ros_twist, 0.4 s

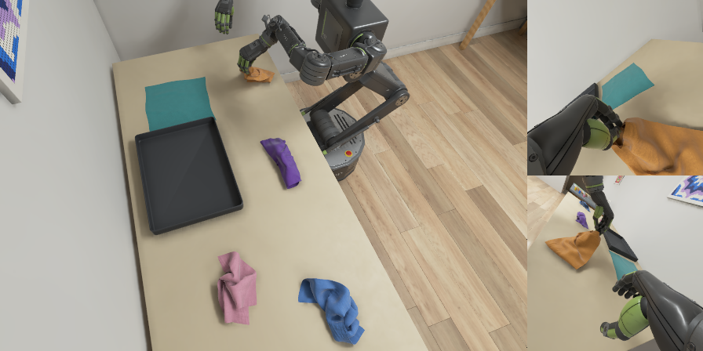R 483 -312 890, 12 24 -96, 49 83 26, 61, tips 15 9 125, 21 85 125, 4 85 125, -13 85 122, -27 87 109. L 490 3 905, 18 -1 -98, -98 -1 -18, 0, tips 14 -47 121, 22 -57 126, 4 -54 123, -12 -52 122, -28 -54 109. Base. Camera 789 1081 1835, -17 -49 -85, -95 33 0

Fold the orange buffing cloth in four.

right_twist: {linear: {x: 0.000, y: 0.000, z: 0.000}, angular: {x: 0.00, y: 0.00, z: 0.00}}
right_gripper: {position: 0.061}
right_thumb: {thumb_x: 0.000, thumb_y: 0.000, thumb_z: 0.000}
right_index: {index_x: 0.000, index_y: 0.000, index_z: 0.000}
right_middle: {middle_x: 0.000, middle_y: 0.000, middle_z: 0.000}
right_ring: {ring_x: 0.000, ring_y: 0.000, ring_z: 0.000}
right_little: {little_x: 0.000, little_y: 0.000, little_z: 0.000}
left_twist: {linear: {x: -0.002, y: -0.001, z: -0.002}, angular: {x: 0.00, y: 0.00, z: 0.00}}
left_gripper: {position: 0.000}
left_thumb: {thumb_x: 0.000, thumb_y: 0.000, thumb_z: 0.000}
left_index: {index_x: 0.000, index_y: 0.000, index_z: 0.000}
left_middle: {middle_x: 0.000, middle_y: 0.000, middle_z: 0.000}
left_ring: {ring_x: 0.000, ring_y: 0.000, ring_z: 0.000}
left_little: {little_x: 0.000, little_y: 0.000, little_z: 0.000}
cmd_vel: {linear: {x: 0.000, y: 0.000}, angular: {z: 0.000}}
